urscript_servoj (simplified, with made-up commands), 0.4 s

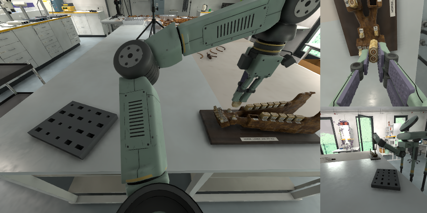R joints -16 119 68 94 58 107 9, 570 -284 196, -1 0 -100, -99 14 1, 14. Torso joints 617. Base. Head -1 43. Camera 239 -1 451, 73 -1 -68, -1 -100 0
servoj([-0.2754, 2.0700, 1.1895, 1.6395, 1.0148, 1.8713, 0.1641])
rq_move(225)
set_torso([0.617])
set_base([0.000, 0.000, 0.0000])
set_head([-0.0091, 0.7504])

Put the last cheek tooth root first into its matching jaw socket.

servoj([-0.0301, 2.0714, 1.3083, 1.4825, 1.0716, 1.8380, 0.0932])
rq_move(237)
